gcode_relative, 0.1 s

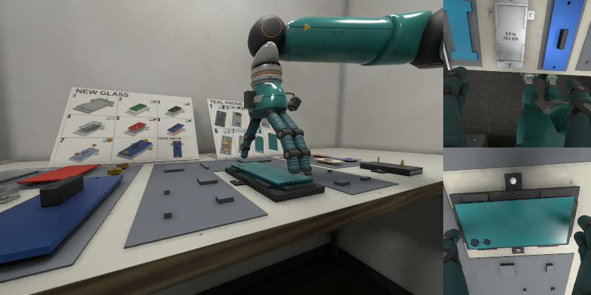R 426 -225 42, -1 0 -100, -100 1 1, 126, tips 0 -85 140, 12 84 140, -12 84 140. L 367 217 214, 0 0 -100, 0 -100 0, 126, tips 0 75 145, 12 -74 147, -12 -74 147. Base. Camera 178 -33 91, 93 -36 -8, -36 -93 0

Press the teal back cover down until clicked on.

T1 G91 G1 X0.9 Y0.2 Z-1.1
